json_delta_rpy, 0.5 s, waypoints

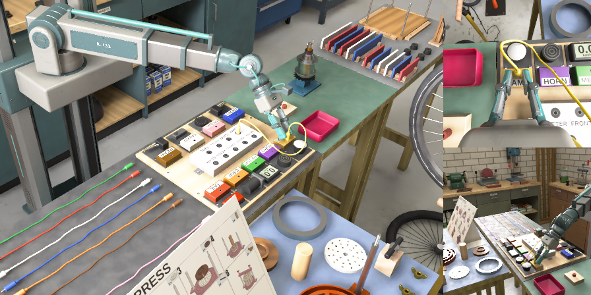R 756 304 55, 67 0 -75, 0 -100 0, 20. Camera 1369 -743 960, -49 60 -63, 75 66 5

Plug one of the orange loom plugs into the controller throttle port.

{"arm": {"position": {"x": -123.2, "y": -6.8, "z": 147.0}, "rotation": {"roll": 12.4, "pitch": 13.7, "yaw": -8.7}}}
